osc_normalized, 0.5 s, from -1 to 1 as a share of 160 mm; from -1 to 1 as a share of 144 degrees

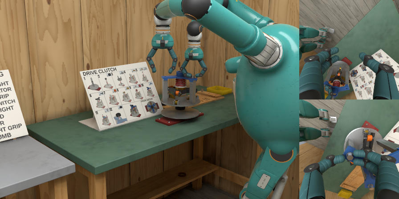R 366 -60 229, 0 -1 -100, 99 16 0, 17, tips 0 -18 129, 12 17 130, -12 16 131. L 408 239 318, 1 0 -100, 95 33 1, 50, tips 0 34 145, 12 -33 147, -12 -33 146. Base. Camera -167 1655 604, 39 -88 -26, -91 -41 -1

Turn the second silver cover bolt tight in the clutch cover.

[0.014, -0.012, 0.000, 0.002, 0.006, 0.424, 0.73, 0.000, 0.000, 0.000, 0.000, 0.000, 0.000, 0.000, 0.000, 0.000, 0.000, 0.000, 0.000, 0.000, 0.000, 0.000, 0.21, 0.000, 0.000, 0.000, 0.000, 0.000, 0.000, 0.000, 0.000, 0.000, 0.000, 0.000, 0.000]
